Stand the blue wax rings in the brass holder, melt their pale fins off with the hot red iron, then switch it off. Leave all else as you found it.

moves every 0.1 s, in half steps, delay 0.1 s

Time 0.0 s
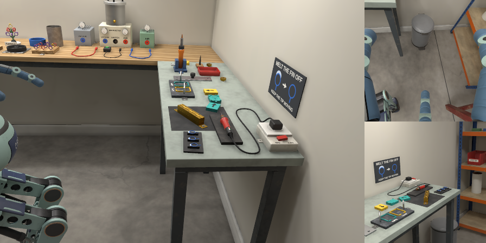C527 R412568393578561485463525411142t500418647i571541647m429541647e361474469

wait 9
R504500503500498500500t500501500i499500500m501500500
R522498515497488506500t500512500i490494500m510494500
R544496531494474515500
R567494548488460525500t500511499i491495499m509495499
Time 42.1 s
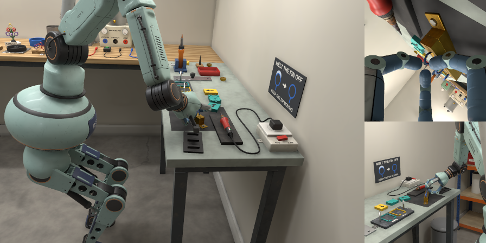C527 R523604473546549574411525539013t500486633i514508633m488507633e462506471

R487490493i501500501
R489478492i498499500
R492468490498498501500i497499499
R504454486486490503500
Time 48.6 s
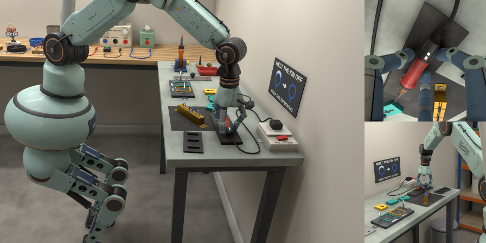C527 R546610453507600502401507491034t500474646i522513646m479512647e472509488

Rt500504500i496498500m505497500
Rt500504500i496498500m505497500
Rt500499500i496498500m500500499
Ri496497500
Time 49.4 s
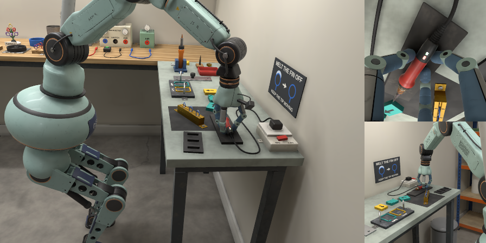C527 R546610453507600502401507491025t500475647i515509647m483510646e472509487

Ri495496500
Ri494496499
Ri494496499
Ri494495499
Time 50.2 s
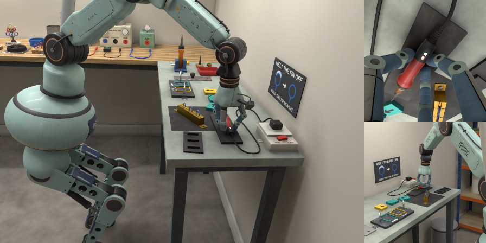C527 R546610453507600502401507491016t500475647i505506647m488507644e472509487

Rt500531482i470477467m527484476
Rt500531482i471477469
R500498500m526485478
R500494500
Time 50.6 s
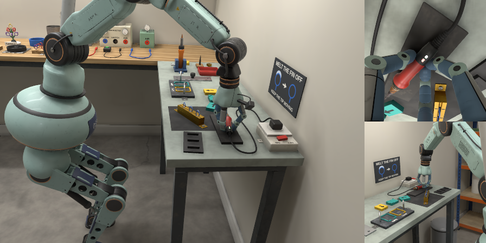C527 R546610453507600502401507491010t500477646i501506644m492505642e472509487

R500488500
R500480500
R502472504497494499500
R509458513493478499500
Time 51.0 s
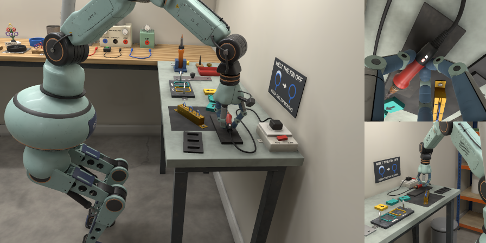C527 R546607453507600502401507490010t500477646i501506644m492505642e472508488

R517450527487458500500
R526448538480438502500t500531482i473477470
R533452548477426504500
R536460553474422507500
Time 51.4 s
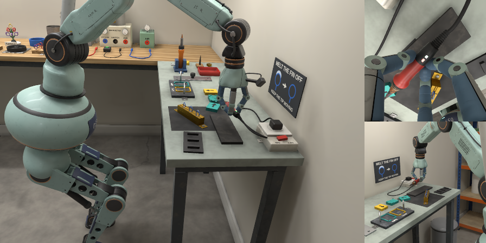C527 R551596459507600493411503454010t500477646i501506644m492505642e470504493

R538472552476424511500
R540484556477430512500
R536500553481442511500
R527514537489458508500
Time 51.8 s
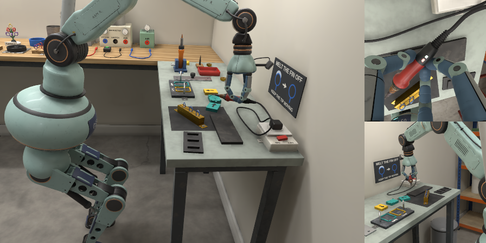C527 R559591471506598479449485415010t500477646i501506644m492505642e473506501

R517518523495476507500
R508512510497490504500i473476471
hold
hold
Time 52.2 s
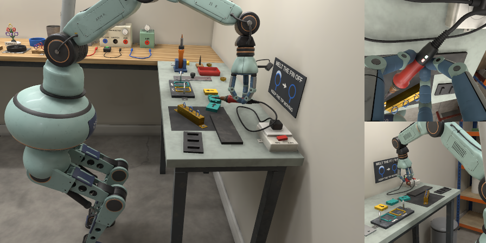C527 R563594475505597476464479409010t500477646i501506644m492505642e476510504

hold
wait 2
R499498498i474475471
hold
hold
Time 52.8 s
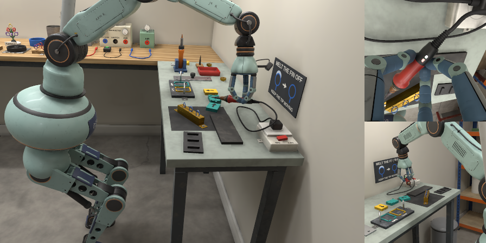C527 R562593475506597476464479409010t500476646i501506645m492505642e476509504

R492502477500482500500
R484504454500468500500
R478504444502478499500
R476506443
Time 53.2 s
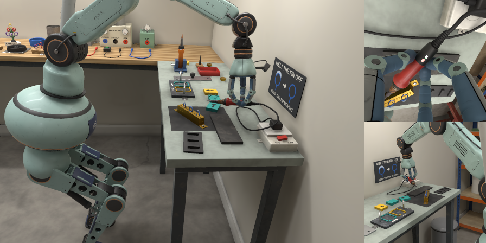C527 R559594467509597477477480405010t500476646i501506645m492505642e473506501

R473508446500498500500
R472510454t500532481i475475472
R473516467
R479518482
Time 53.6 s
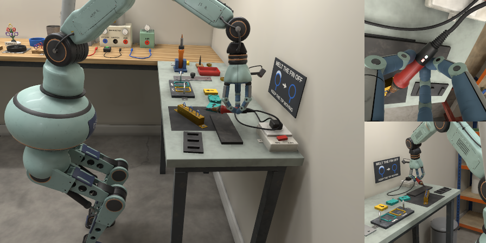C527 R553597457510597478478480404010t500477646i501506645m492505642e471504497

R489512492
hold
hold
hold
R498502505
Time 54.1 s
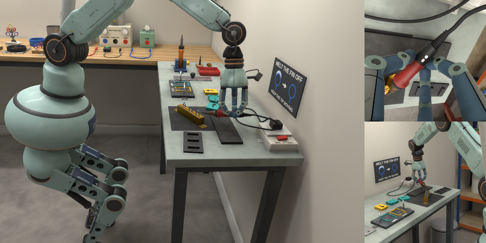C527 R552598456510597477478480404010t500477646i501506645m492505642e470504497

R496504509i476474472
R495500507
R496498505
R497498504
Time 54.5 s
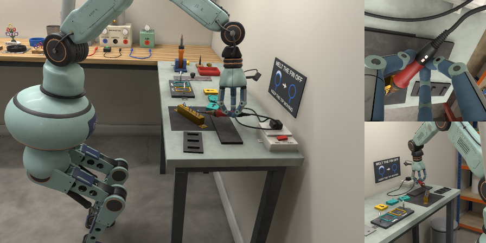C527 R551599457510597477478480404010t500476646i501506645m492505642e470503497

R497498504
R496498505
R497498506
R497500506
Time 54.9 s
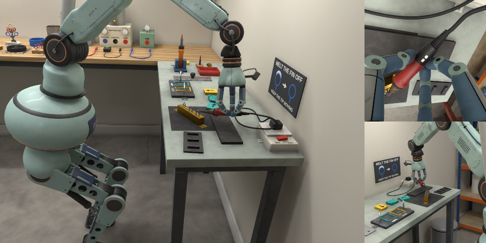C527 R550598458510597477478480404010t500476646i501506645m492505642e469502498

R497500504
R497500504i477473473
R496500505
R496500505
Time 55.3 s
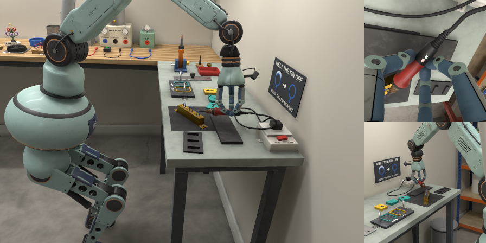C527 R550598459510597477478480405010t500476646i502506645m492505642e469501498

R496502505
R497502504
R498502505
R497502506
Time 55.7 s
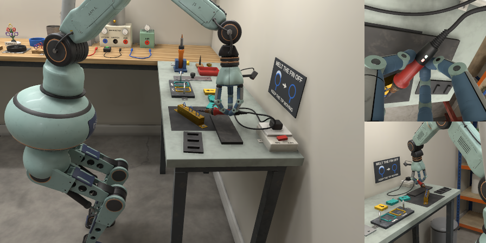C527 R549599460510597477478480405010t500476646i502506645m492504642e468501499

R496502505
R492500511
R490498515t499533480i477473474
R492498511
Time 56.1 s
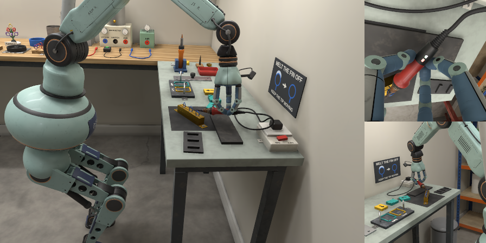C527 R548599462510597477478480404010t500476646i502506645m492504642e467500500

hold
hold
R494502510
R489504517
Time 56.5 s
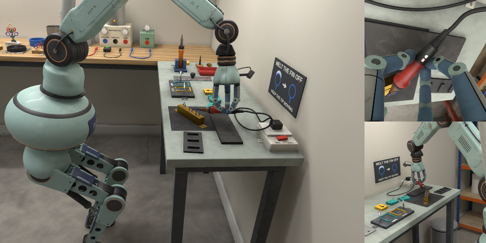C527 R547599463510597477478480405010t500476646i502506645m492505642e467499500

R490500515
R496496509
R498498505t499532480i478473474
R497498504
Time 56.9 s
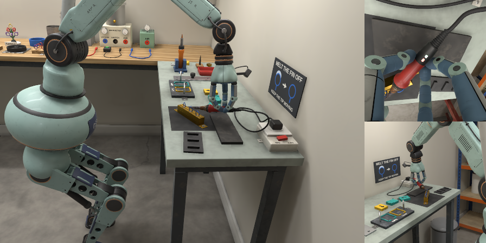C527 R545599466510597477478480405010t500476646i502506645m492505642e465498502

R496498505
R496500505
R497500506
R498500505
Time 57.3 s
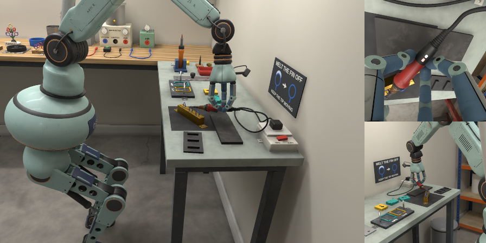C527 R544599467510597477478480405010t500476646i502506645m492505642e465497502

R497500504t499532480i479473475m526485477
R496500505
R496500505
R496502505
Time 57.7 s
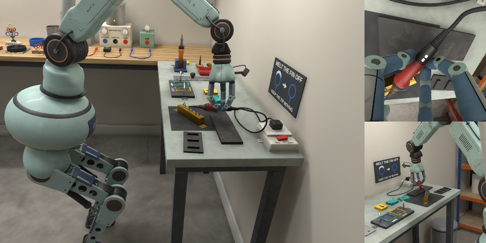C527 R544599468510597477478480404010t500477646i502506645m492505642e464496503

R497502504
R497500504
R496500505
R497502506
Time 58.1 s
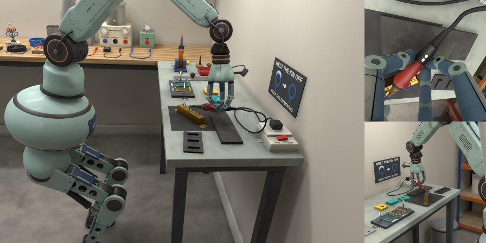C527 R543599469510597477478480404010t500477646i502506645m492505642e464496503

R492500511
R490498515t499532480i479472476
R492496511
hold
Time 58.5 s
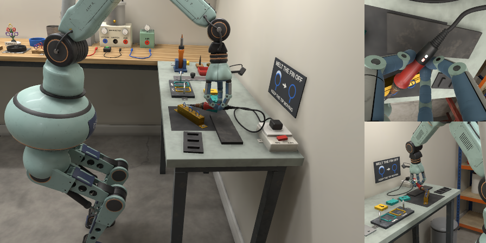C527 R541599472510597477478480405010t500476646i502506645m492505642e462495504

R500500500
hold
R498500501
R494502510
R491504516
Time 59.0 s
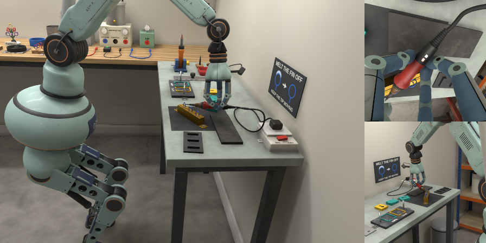C527 R541599472510597477478480405010t500476646i502506645m492505642e462494504

R493502513
R497498506
R496496505t499532480i480472476m526485476
R496498505
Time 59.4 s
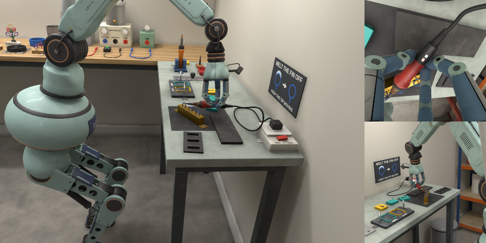C527 R540599475510597477478480405010t500476646i502506645m493505642e461493506

R496498505
R496500505
R496500505
R498500505
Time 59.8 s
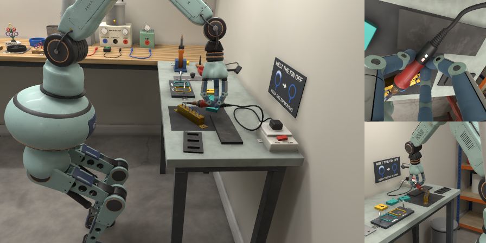C527 R539599476510597477478480404010t500476646i503506645m493505641e460493506

R498500505
R496500505
R496500505
R496500505
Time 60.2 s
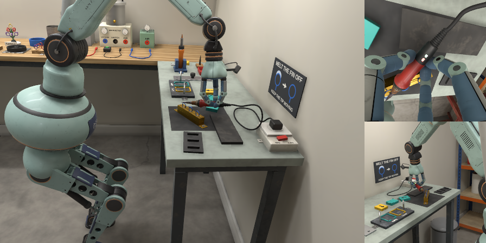C527 R538599477510597477478480405010t500476646i503506645m493505641e460492506

R497502504t499533480i481472477m526484476
R497502504
R498502505
R500498504
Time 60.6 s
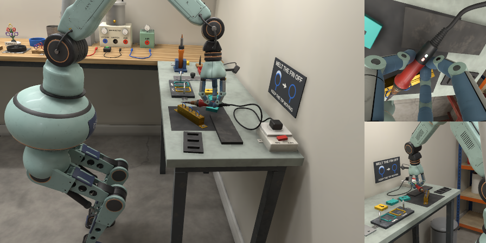C527 R538599477510597477478480404010t500476646i503506645m493505641e459492507

R513486502
R530474502
R545472503
R552472503
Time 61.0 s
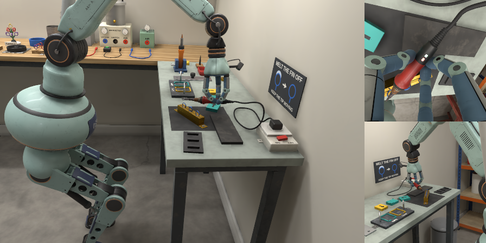C527 R542596478510597477478480405010t500476646i503506645m493505641e460493507

R555476509
R555480513
R547484515
R537486514
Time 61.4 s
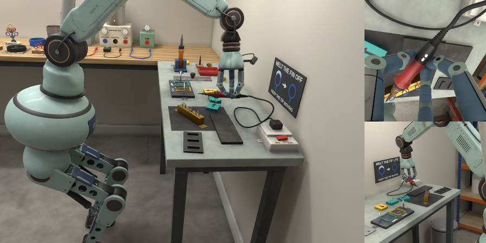C527 R554591480509597477478480405010t500476646i503506645m493505641e467498507

R520492507
hold
hold
R507498487
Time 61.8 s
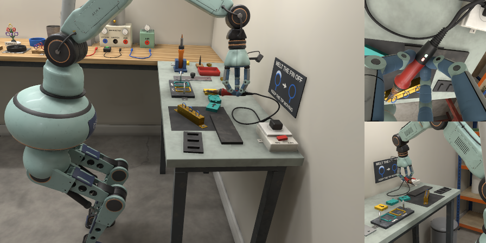C527 R558589481509597477478480405010t500476646i503506645m493505641e470501507

R513498477i481472478
R513498474
R512496480
R508498489
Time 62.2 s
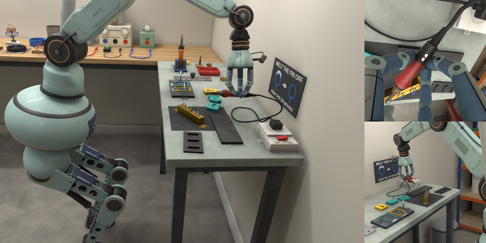C527 R560589477509597477478480405010t500476646i503506646m493505641e471503506

R503500496
hold
hold
R482498485504520498500
R462498468508540493500
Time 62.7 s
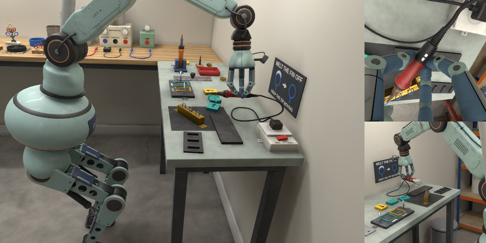C527 R560589476510597477478480405010t500476646i503506646m493505641e472504505

R453502460513558491500
R453508460518570490500
R457516462518574490500m524483475
R458516464517574489500
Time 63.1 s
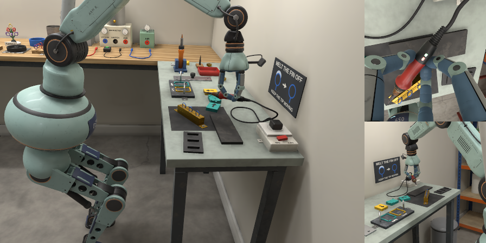C527 R551590468508598483440491421010t500476646i504506646m494505641e467499501

R458518466516576491500
R460518465516578491500
R463520466517576493500
R461522467515576494500
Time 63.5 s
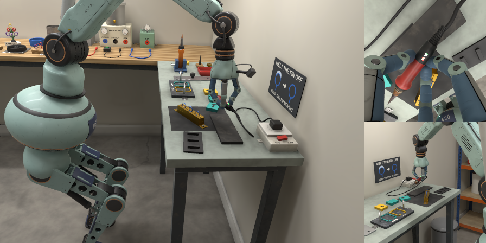C527 R542594461508599490406504466010t500476646i504505646m494505641e463496497

R461526467514574497500
R462528468512566498500
R466528471509552500500
R474524478507538501500
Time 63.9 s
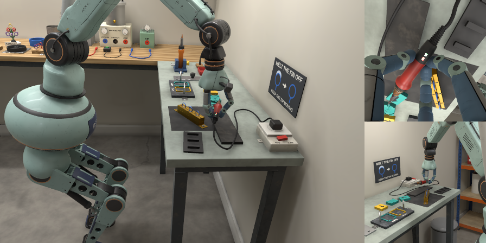C527 R533599454508600497403509521010t500476646i504505646m494505641e461496493

R487514489505520502500
hold
Ri480473478m523482476
hold
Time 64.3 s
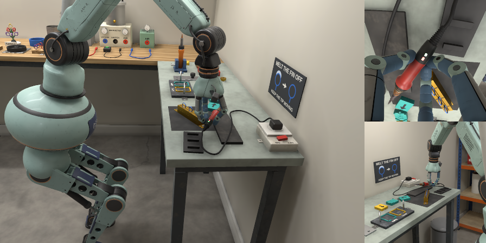C527 R530603451507600499408507539010t500476646i504505646m494505641e461496491

R503496501497496499500
R514480501495482496500
R530466502494466494500
R548480504494450497500
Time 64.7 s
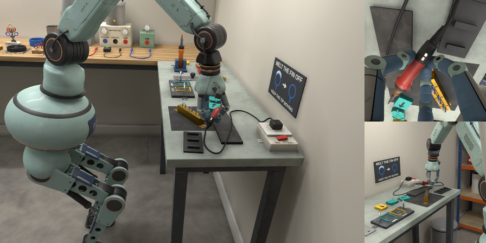C527 R532600451509600498405510530010t500476646i504505646m494505641e461496491

R557506503494442501500
R549526503496450502500
R535536501499462503500
R522536502499478503500
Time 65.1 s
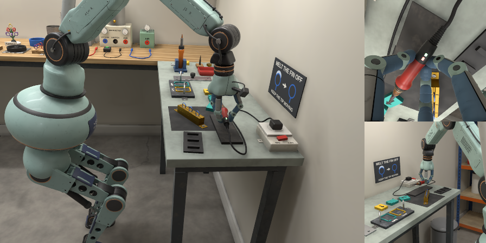C527 R543602452509600498401509492010t500476646i504505646m494505641e466501490

R512530500501492502500
R505516502
R502504499
R500500500
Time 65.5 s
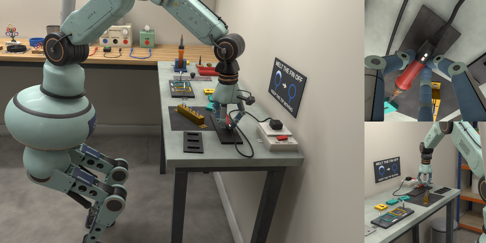C527 R545607452508600499401508485010t500476646i504505646m494505641e471507488

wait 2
R500506500
R500514500
R500516500i480474478m522481476
R500510500
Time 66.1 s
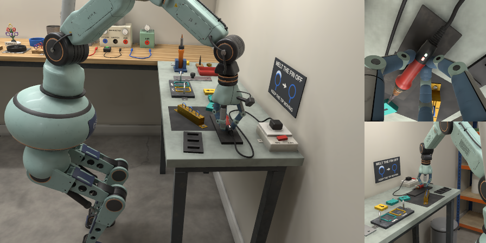C527 R545609452508600499401508485010t500476646i504505646m494505641e471508488

R500504500
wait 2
Rt500518492i487487490m513489489
Rt500500499i499500500m501500500
Rt500498500i502501500m498501500
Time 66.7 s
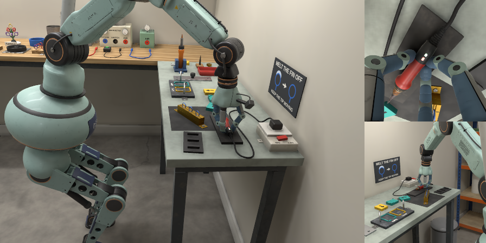C527 R545610452508600499401508485010t500476646i503506646m493505642e471508488

Rt500497500i504502500m497502500
Rt500491500i514506500m489506502
Rt500489500i521509500m486507503
Rt500493500i521508500m486507504
